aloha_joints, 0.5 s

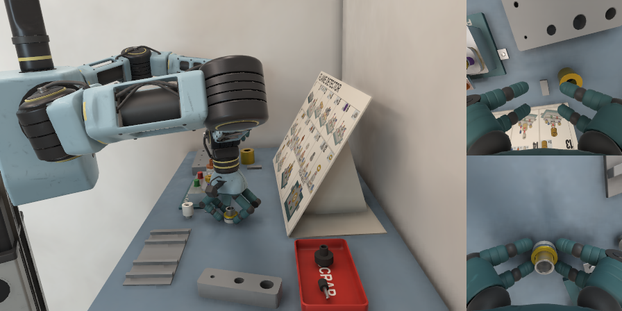R joints 101 38 -119 117 -93 66 128, 393 -123 -4, 0 0 -100, -63 77 0, 28, tips 19 -22 109, 19 22 109, -19 22 109, -19 -22 109. L joints 103 29 -111 68 -71 80 85, 577 185 95, -2 -4 -100, 65 76 -5, 39, tips 18 27 112, 19 -28 112, -19 -27 112, -19 27 112. Torso joints 672. Base. Camera 82 -861 423, 39 87 -31, 90 -43 -8
[1.797, 0.513, -1.938, 1.195, -1.246, 1.402, 1.482, 0.35, 0.018, 0.027, 0.112, 0.019, -0.028, 0.112, -0.019, -0.027, 0.112, -0.019, 0.027, 0.112, 1.765, 0.668, -2.082, 2.042, -1.618, 1.155, 2.230, 0.25, 0.019, -0.022, 0.109, 0.019, 0.022, 0.109, -0.019, 0.022, 0.109, -0.019, -0.022, 0.109, 0.672, 0.000, 0.000, 0.000]

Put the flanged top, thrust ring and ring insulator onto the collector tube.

[1.722, 0.422, -1.947, 0.906, -1.263, 1.415, 1.300, 0.35, 0.018, 0.028, 0.112, 0.019, -0.028, 0.112, -0.019, -0.028, 0.112, -0.019, 0.027, 0.112, 1.766, 0.669, -2.082, 2.043, -1.618, 1.155, 2.230, 0.25, 0.019, -0.022, 0.110, 0.019, 0.022, 0.109, -0.019, 0.022, 0.109, -0.019, -0.022, 0.109, 0.672, 0.000, 0.000, 0.000]
